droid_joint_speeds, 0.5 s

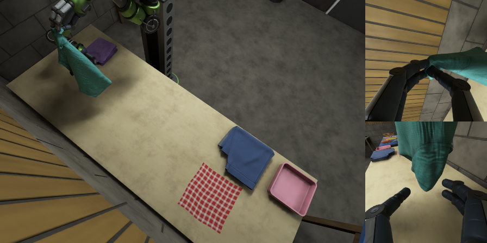R joints -3 9 63 70 -101 -10, 502 20 216, 35 87 -34, 93 -37 0, 59, tips 0 -39 145, 12 38 147, -12 38 146. L joints -22 5 146 -13 -114 18, 539 125 596, 98 5 -20, -20 -10 -98, 0, tips 0 10 144, 12 -2 146, -12 -2 147. Torso joints 837. Base. Camera 725 783 1113, -33 -15 -93, -60 79 8

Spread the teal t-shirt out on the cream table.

[-0.17, 0.19, -0.37, 0.04, 0.20, -0.11, 0.52, 0.000, 0.000, 0.000, 0.000, 0.000, 0.000, 0.000, 0.000, 0.000, 0.00, 0.00, 0.00, 0.00, 0.00, 0.00, 1.00, 0.000, 0.000, 0.000, 0.000, 0.000, 0.000, 0.000, 0.000, 0.000, 0.000, 0.000, 0.000, 0.000]
